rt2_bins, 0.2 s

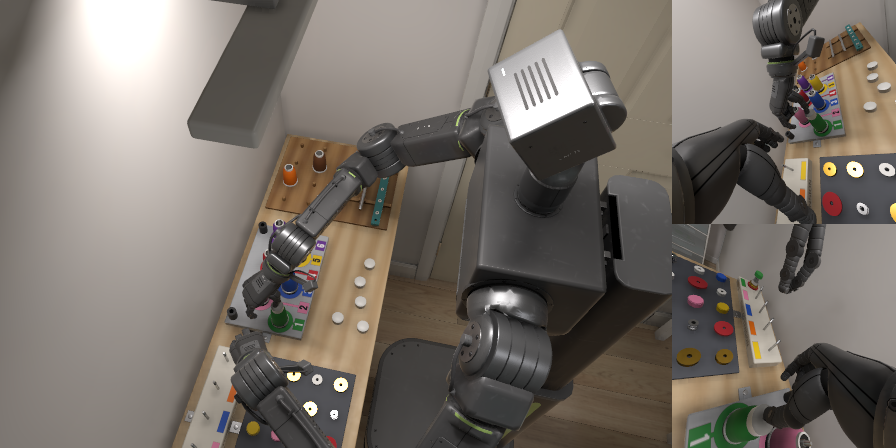R 494 50 115, -1 -2 -100, 73 69 -2, 24, tips 13 14 105, 13 65 105, 5 37 62, -8 33 55, -18 33 50. L 451 189 196, 0 0 -100, -57 82 0, 81, tips 13 10 103, 18 -89 104, 3 -89 105, -11 -90 102, -24 -88 86. Base. Camera 236 504 1201, 12 -54 -83, -98 -21 0

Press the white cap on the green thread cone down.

0 122 127 139 128 128 128 178 128 128 128 128 128 128 128 128 128 128 128 128 128 128 128 129 128 128 128 128 128 0 128 128 128 128 128 128 128 128 128 128 128 128 128 128 128 128 128 128
